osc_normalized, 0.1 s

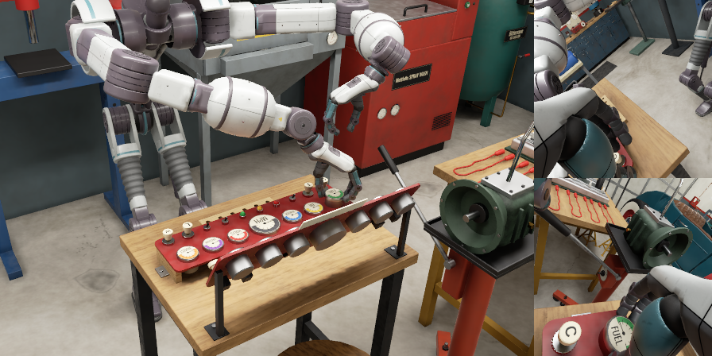R 755 284 904, -1 1 -100, 59 81 0, 50, tips 22 22 153, 33 93 154, 9 92 154. L 619 390 1032, 0 -1 -100, 17 99 -1, 30, tips 21 -32 153, 34 -83 155, 9 -83 154. Base. Camera 1916 -585 1806, -75 42 -51, 47 88 3

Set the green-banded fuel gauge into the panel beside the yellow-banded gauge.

[0.001, 0.001, -0.017, 0.000, 0.000, 0.000, 0.41, 0.000, 0.000, 0.000, 0.000, 0.000, 0.000, 0.000, 0.000, 0.000, 0.000, 0.000, 0.000, 0.000, 0.000, 0.000, 0.50, 0.000, 0.000, 0.000, 0.000, 0.000, 0.000, 0.000, 0.000, 0.000, 0.000, 0.000, 0.000]
